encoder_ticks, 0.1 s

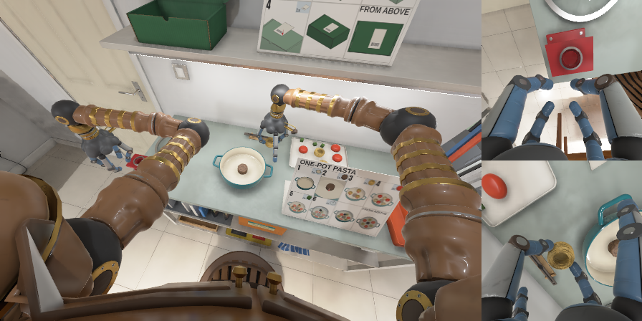R joints 23 83 -101 80 85 -78 -43, 756 -53 126, 0 0 -100, -20 98 0, 52, tips 0 -36 179, 132 0 169, 0 36 178, -132 0 168. L joints -6 67 86 108 -69 -101 21, 476 649 170, 0 0 -100, 50 -87 0, 54, tips 0 37 179, 36 0 179, 0 -36 179, -36 0 179. Torso joints 444. Base. Camera 112 13 818, 58 9 -81, 15 -99 0
2309,2997,899,2962,3015,1160,1561,52,0,-36,179,132,0,169,0,36,178,-132,0,168,1979,2816,3022,3278,1258,902,2284,54,0,37,179,36,0,179,0,-36,179,-36,0,179,444,0,0,2048

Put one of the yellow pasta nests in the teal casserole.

2275,2992,901,2991,3000,1156,1688,37,0,-34,178,132,0,169,0,33,177,-132,0,168,1980,2816,3022,3278,1258,902,2284,54,0,37,178,37,0,178,0,-37,178,-37,0,178,444,0,0,2048
